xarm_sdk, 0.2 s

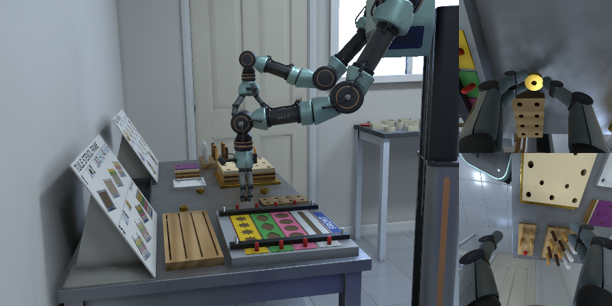R 589 -189 234, 0 0 -100, 87 49 0, 108, tips 0 -63 146, 12 62 147, -12 63 147. L 538 293 40, 0 0 -100, 31 -95 0, 21, tips 0 19 145, 12 -19 146, -12 -20 146. Base. Camera 313 1631 450, 19 -96 -20, -98 -19 -3
right.set_servo_cartesian([589.3, -188.5, 233.8, 179.8, 0.1, 119.5])
right.set_gripper_position(731)
right.move_thumb(0.0, -63.3, 145.7)
right.move_index(11.5, 62.0, 146.8)
right.move_middle(-11.5, 62.5, 147.1)
left.set_servo_cartesian([538.1, 293.2, 40.1, 180.0, -0.1, 18.1])
left.set_gripper_position(142)
left.move_thumb(0.0, 19.1, 145.0)
left.move_index(11.5, -18.7, 146.4)
left.move_middle(-11.5, -19.6, 146.5)
base.move(0.0, 0.0, 0.0)

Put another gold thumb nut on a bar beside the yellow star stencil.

right.set_servo_cartesian([569.3, -202.5, 189.8, 179.9, 0.0, 119.0])
right.set_gripper_position(629)
right.move_thumb(0.0, -57.3, 145.7)
right.move_index(11.5, 51.0, 146.8)
right.move_middle(-11.5, 51.5, 147.1)
left.set_servo_cartesian([537.3, 293.2, 88.9, 180.0, -0.1, 18.1])
left.set_gripper_position(39)
left.move_thumb(0.0, 9.1, 141.0)
left.move_index(11.5, -10.7, 143.4)
left.move_middle(-11.5, -10.6, 143.5)
